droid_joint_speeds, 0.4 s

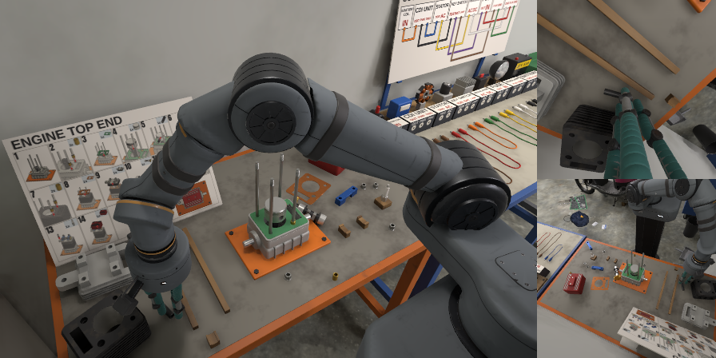R joints 10 -71 57 85 -15 41 65, 441 356 39, 6 2 -100, -19 -98 -3, 24. Torso joints 789. Base. Camera 35 383 684, 65 -39 -65, -50 -86 2

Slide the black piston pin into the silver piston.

[-0.03, 0.00, 0.04, -0.02, -0.02, -0.01, 0.06, 0.81, 0.000, 0.000, 0.000, 0.000]
